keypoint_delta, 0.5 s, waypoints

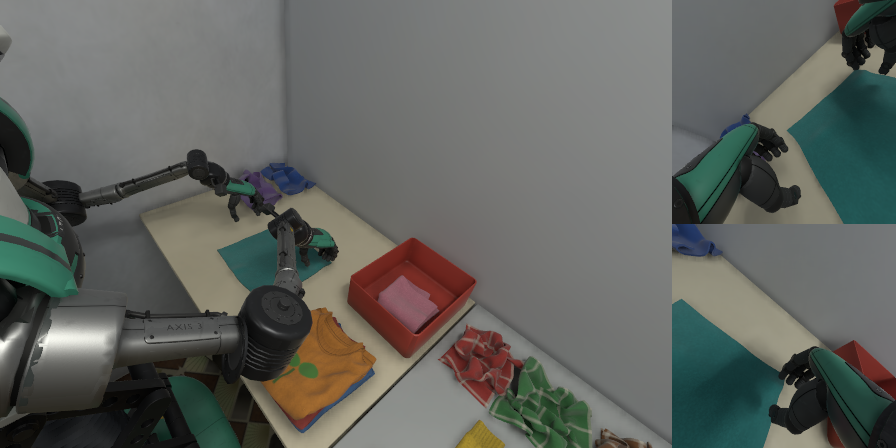R -10 662 650, 2 100 2, 72 -3 69, 38, tips 15 20 124, 21 73 125, 4 73 125, -13 74 122, -28 76 109. L -227 625 783, 1 100 1, -82 1 -58, 51, tips 14 -14 124, 21 -80 125, 4 -81 125, -13 -81 121, -28 -83 110. Base. Camera 707, 5 63 77, 100 -8 0

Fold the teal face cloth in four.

R465494474492501486507501510t500494500i500507500m500507500r500506500l500506500 L524527488496499499504499504t500500500i500500500m500500500r500500500l500500500 B500500500
